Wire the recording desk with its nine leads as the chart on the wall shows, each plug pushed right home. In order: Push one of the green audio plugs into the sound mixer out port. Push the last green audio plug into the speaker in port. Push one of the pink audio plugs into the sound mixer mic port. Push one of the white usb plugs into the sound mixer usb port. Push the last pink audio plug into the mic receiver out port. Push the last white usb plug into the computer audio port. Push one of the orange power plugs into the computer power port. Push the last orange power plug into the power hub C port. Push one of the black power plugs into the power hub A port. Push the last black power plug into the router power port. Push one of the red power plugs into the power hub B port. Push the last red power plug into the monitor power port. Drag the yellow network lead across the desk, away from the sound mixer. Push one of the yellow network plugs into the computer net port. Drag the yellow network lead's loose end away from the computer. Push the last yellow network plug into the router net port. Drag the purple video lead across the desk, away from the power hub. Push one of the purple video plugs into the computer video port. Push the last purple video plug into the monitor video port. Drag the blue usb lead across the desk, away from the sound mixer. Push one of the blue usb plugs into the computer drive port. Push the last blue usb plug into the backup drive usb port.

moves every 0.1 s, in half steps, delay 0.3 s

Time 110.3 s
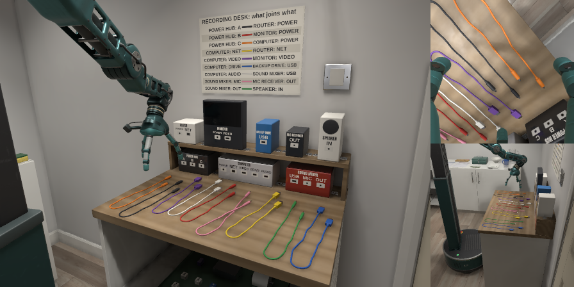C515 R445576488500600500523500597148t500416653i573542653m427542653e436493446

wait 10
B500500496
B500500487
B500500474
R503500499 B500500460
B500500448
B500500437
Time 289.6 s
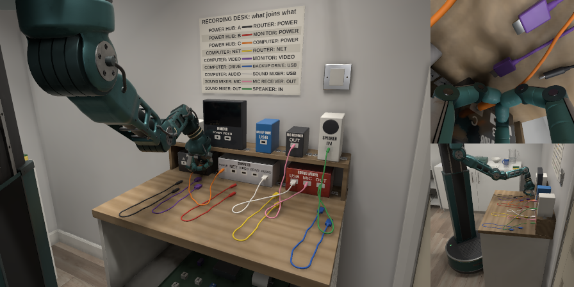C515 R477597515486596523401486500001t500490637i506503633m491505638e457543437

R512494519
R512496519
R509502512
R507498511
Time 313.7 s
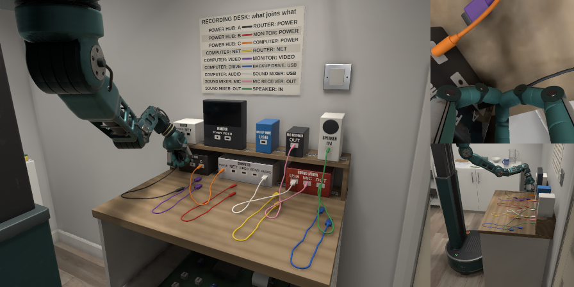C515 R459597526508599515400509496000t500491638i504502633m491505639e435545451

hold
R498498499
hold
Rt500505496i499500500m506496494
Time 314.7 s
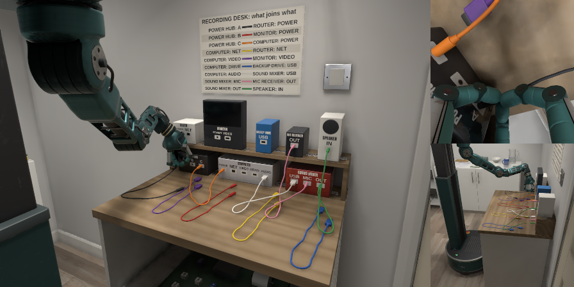C515 R459597526508598515400509496008t500487637i509505634m489507637e435545451

hold
R499498497
R498492496
R494488490i501501501
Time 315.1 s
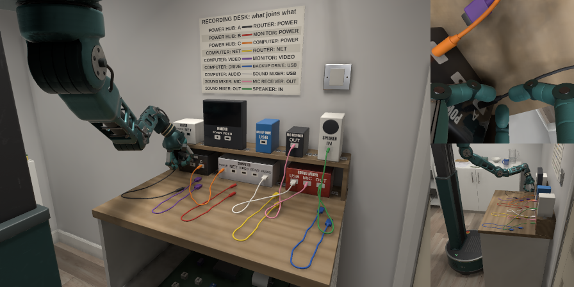C515 R459597526508598515400509497020t500482637i517510637m484509636e435545451

R491484483i499499500
R489486472i497498499
R488490462
R489496452
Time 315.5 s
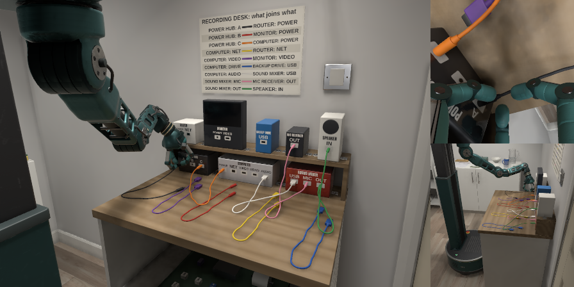C515 R458595525508598515400509497022t500482637i519511637m485509636e435548449

R491496448
R494498459
R496498479
R499500495
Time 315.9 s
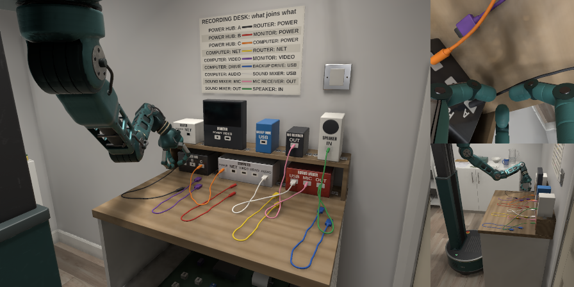C515 R456594518508598516400509497020t500482637i516509637m485509636e434554444

hold
hold
R502500501
Re500494500
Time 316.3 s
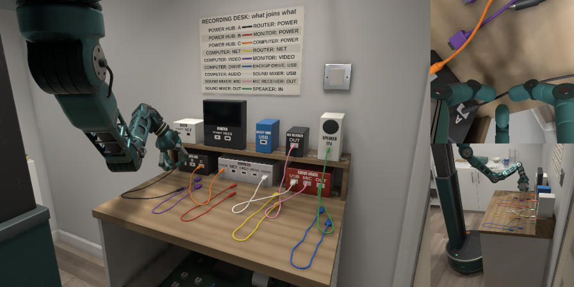C515 R455593513508598516400509496019t500482637i516509637m485509636e433558440

R500502500e501488498
Re500484496
Re501480494
Re501474494
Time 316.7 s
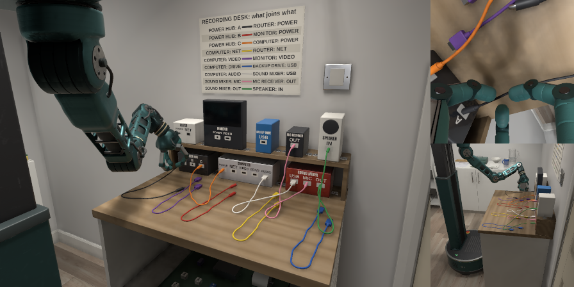C515 R455593513508598515400509497019t500482637i516509637m485509636e433557440

Re501468494
Re501464494
Re501462494
Re501462494
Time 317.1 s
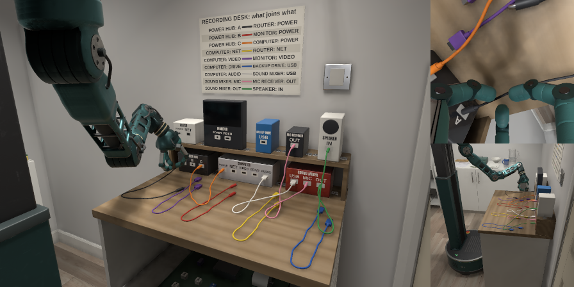C515 R455594513508598515400509496019t500482637i516509637m485509636e433551439

Re500462496
Re499460497
Re501460498
Re500462500
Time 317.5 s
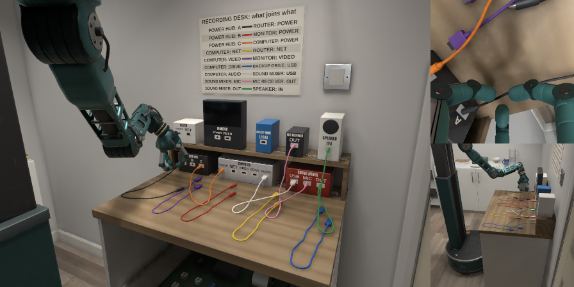C515 R455594513508599515400509497019t500482637i516509637m485509636e433543437

R500498500e500468500
Re502472501
hold
Re502486501
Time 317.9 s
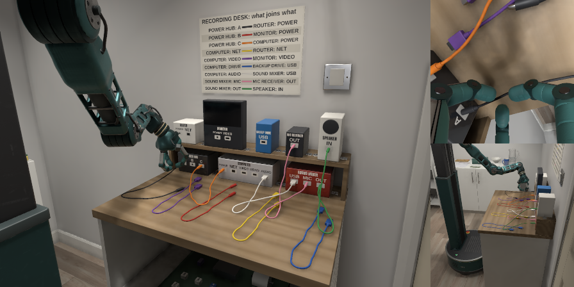C515 R455594513508599515400509497019t500482637i516509637m485509636e433536437

hold
hold
hold
hold
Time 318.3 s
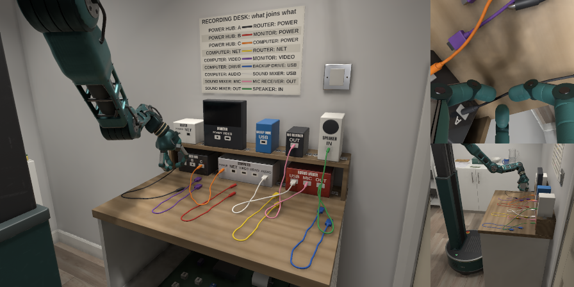C515 R455594513508598515400509497019t500482637i516509637m485509636e433532437

R510478492496510502500t500499500m499500500
R517462480491520507500
R518470457490526508500
R511494434489526507500
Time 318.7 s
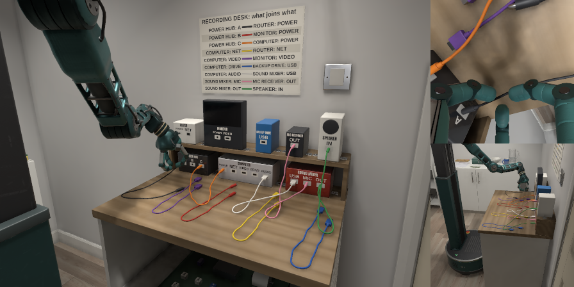C515 R455592512508599514400508499020t500482637i516509637m484509636e434532438

R508510421489526507500
R506512420490524508500
R506514420490524508500
R505512426489524507500
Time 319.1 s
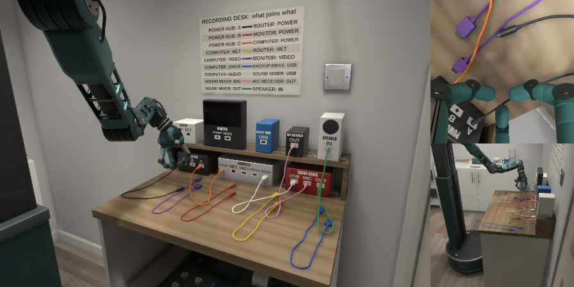C515 R458589500504600506401503517020t500481637i516509637m484509636e436536434

R503508453492516505500
hold
R501500498
hold
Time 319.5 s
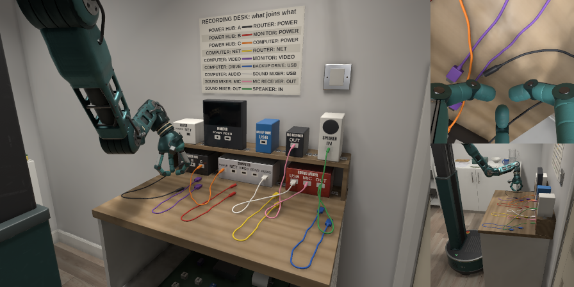C515 R459591487500600501405500531021t500481637i516509637m484509636e437540427

R503502499
R508520495498496499500
R515538490498494499500
R515542490499494502500
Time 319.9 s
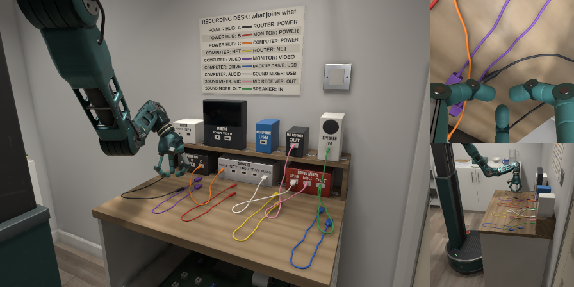C515 R459592486500600500405500531021t500481637i516509637m484509636e437541426

R511536493500496500500
R507528497
R504526498
R500524500
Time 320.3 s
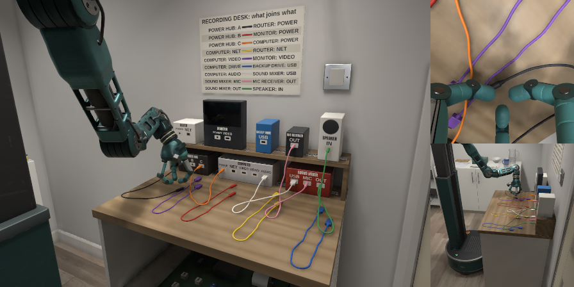C515 R461599484500600499404500528021t500481637i516509637m484509636e438542424

R500522500
R500514500
R500504500500498500500
R496500502500496500500
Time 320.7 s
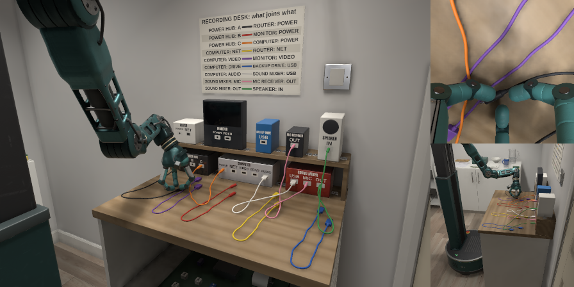C515 R462604484500600499404501528021t500481637i516509637m484509636e438542424

R493498508500494500500
R491500511500492500500
R491500511500492500500
R490500508500492500500
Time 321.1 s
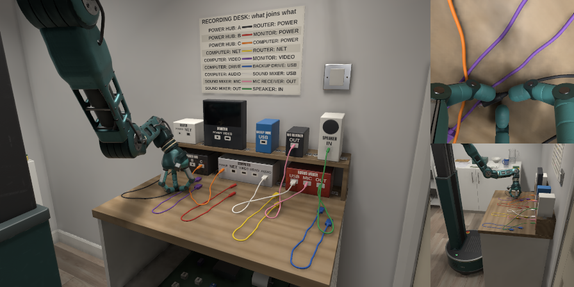C515 R461605484500600499403501525021t500481637i516509637m484509636e438542424

R490500508500492500500
R496500502
R503500499
R505500496
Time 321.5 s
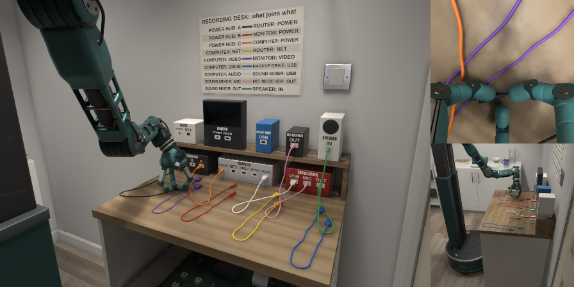C515 R460605486500600499402501521021t500481637i516509637m484509636e437542425

hold
hold
hold
R501500503500512500500
